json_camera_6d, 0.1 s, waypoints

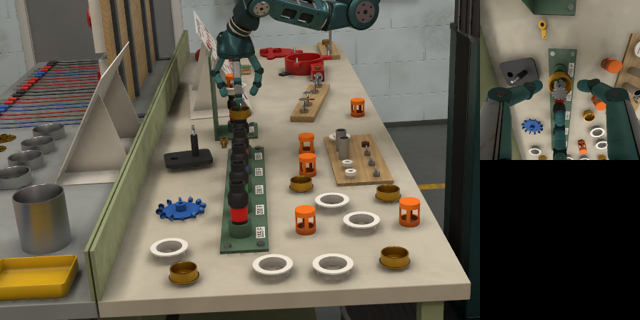R -3 -167 1831, 6 93 35, 87 12 -48, 65, tips 0 -41 152, 35 20 153, -35 20 152. Base. Camera 668, -7 -93 -35
{"arm": {"position": [-0.003, -0.167, 1.831], "rotation": [0.493, -0.338, 0.802, 0.868, 0.124, -0.481], "gripper": 0.065, "thumb": [0.000, -0.041, 0.152], "index": [0.035, 0.020, 0.153], "middle": [-0.035, 0.020, 0.152]}, "base": [0.000, 0.000, 0.000]}

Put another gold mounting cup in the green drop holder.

{"arm": {"position": [0.014, -0.183, 1.806], "rotation": [0.492, -0.340, 0.801, 0.868, 0.122, -0.481], "gripper": 0.066, "thumb": [0.000, -0.041, 0.152], "index": [0.035, 0.021, 0.153], "middle": [-0.035, 0.021, 0.152]}, "base": [0.000, 0.000, 0.000]}
